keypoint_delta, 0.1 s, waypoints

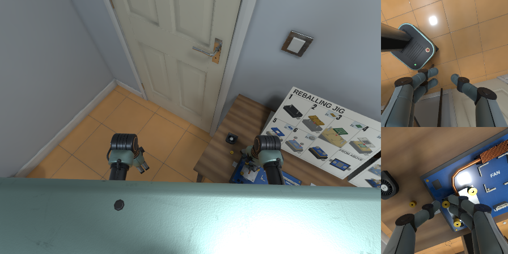R 266 820 214, 0 100 0, 56 0 -83, 15, tips 0 -17 145, 12 15 146, -12 15 147. L -224 790 199, -3 100 -3, -62 1 78, 24, tips 0 21 145, 12 -20 147, -12 -20 146. Base. Camera 872, 0 90 44, 100 0 0

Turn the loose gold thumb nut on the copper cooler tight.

R498499499482500480519500517t500500500i500500500m500500500 L501500500496500503502499496t500500500i500500500m500500500 B500500500
